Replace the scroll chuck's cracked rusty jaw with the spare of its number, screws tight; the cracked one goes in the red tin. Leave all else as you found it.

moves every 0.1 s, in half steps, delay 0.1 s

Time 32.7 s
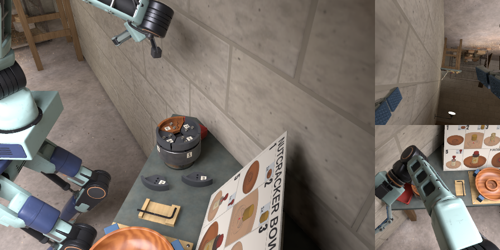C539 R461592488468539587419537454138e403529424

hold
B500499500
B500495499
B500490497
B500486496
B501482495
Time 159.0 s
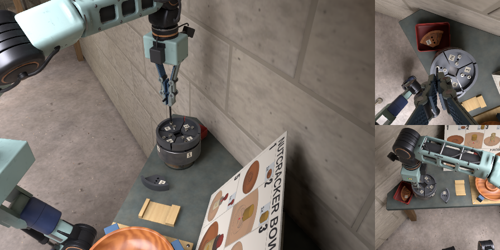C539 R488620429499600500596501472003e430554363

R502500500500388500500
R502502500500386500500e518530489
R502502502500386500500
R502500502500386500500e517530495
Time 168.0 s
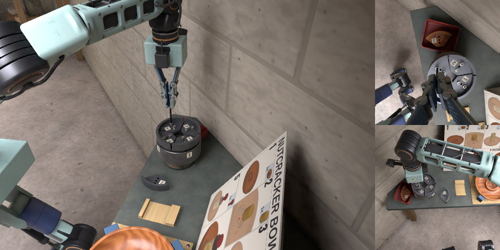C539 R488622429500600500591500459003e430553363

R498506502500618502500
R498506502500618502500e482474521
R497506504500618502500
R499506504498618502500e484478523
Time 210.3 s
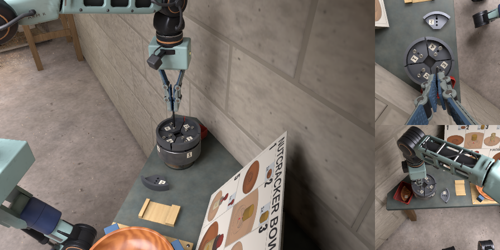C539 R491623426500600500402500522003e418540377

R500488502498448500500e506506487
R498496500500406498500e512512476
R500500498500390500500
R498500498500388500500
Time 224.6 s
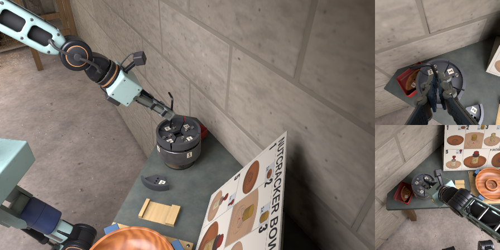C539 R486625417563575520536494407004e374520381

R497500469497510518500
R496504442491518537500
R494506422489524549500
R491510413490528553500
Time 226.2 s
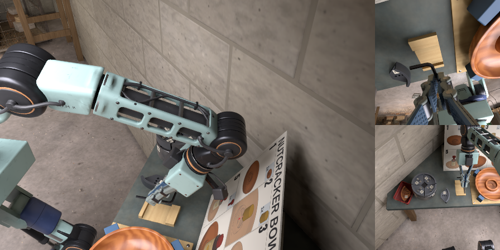C539 R479653367441579519470500405004e437567358

R501542496
R500528500
R500514500
R500506500
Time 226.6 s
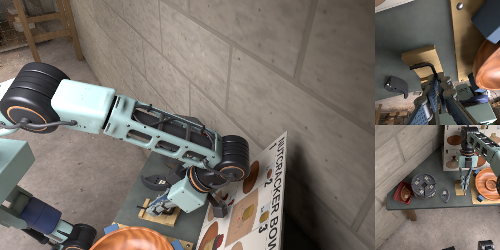C539 R479659366441578519470500405004e439571357

hold
hold
hold
R500504500
R500508500
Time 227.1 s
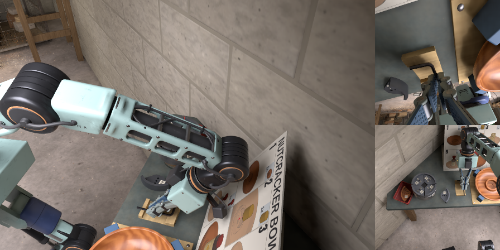C539 R479660366441579519470500405004e439571357

R500510500
R500508500
R500508500
R500508500
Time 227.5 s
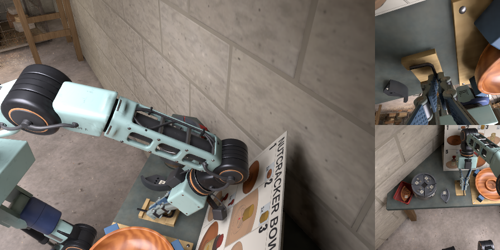C539 R479662366441579519470500405004e440572357

R500506500
R500500500
hold
hold
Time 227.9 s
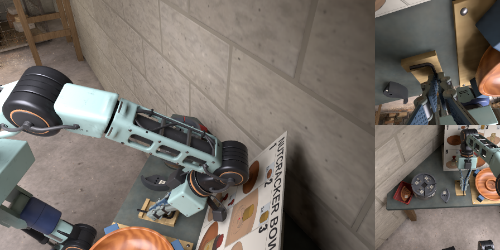C539 R479662366441578519470500405004e440572357

hold
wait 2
R500500500500500500512
hold
hold
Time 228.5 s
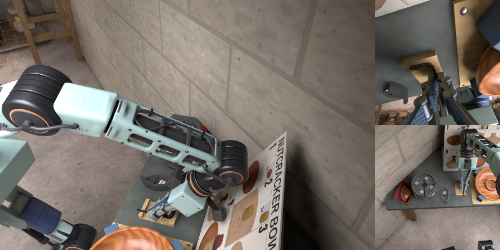C539 R479662366441578519470500405007e440572357

hold
hold
R500488500
R500472500
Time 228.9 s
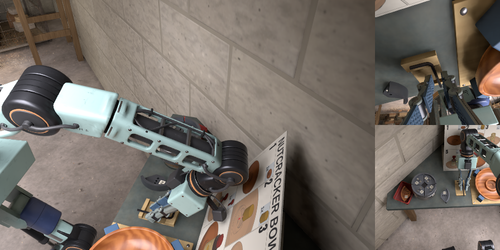C539 R479662366441578519470500405018e440572357

R500460500498500498500
R498458500497500495500
R494450501495500481500
R487438502491500460500
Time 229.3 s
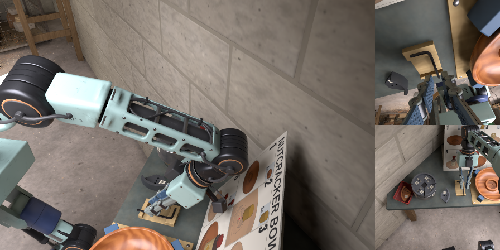C539 R479654366444581517470500405018e434562358

R479428502487500447500
R479428502486498441500
R486448501490498455500
R492474501495500481500e450462530
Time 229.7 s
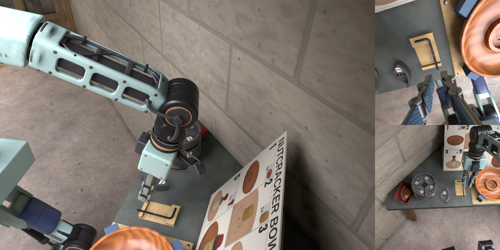C539 R475639367480598509471503404018e407534363

R502498500e495492530
Re508500526
R500500500500500500540e506498525
R496482499497500485540e460474529
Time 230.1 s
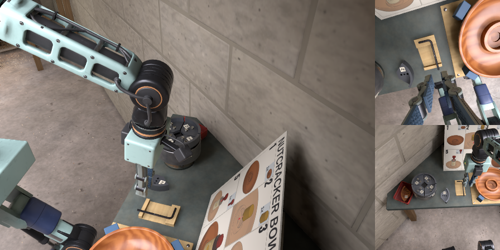C539 R475638367484598508471503404018e406532368

R487456502491498460540
R479438502488498441532
R482436501487500437500
R484438501487500437500
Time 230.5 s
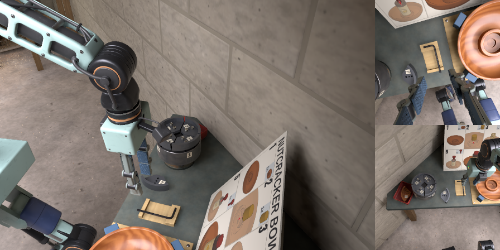C539 R473630367510599503473505404054e386523375

R484440501485500438500
R486456501490500455500
R496480501
hold
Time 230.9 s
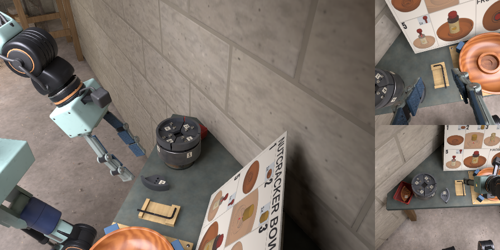C539 R469617367552585494476507403060e353520382

R502502500500500500500e501500492
hold
hold
hold
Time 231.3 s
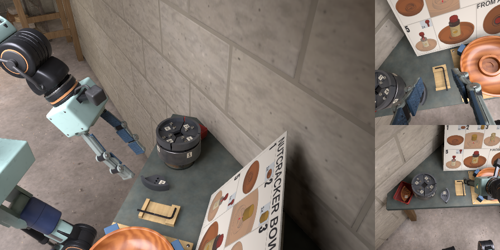C539 R469617367553585494476507403060e353520381

hold
hold
hold
hold
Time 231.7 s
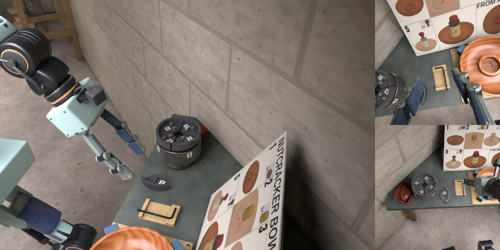C539 R469617367553585494476507403060e353520381

hold
hold
hold
hold
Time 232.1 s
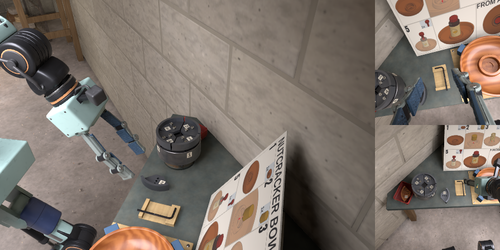C539 R469617367553585494476507403060e353520381

done
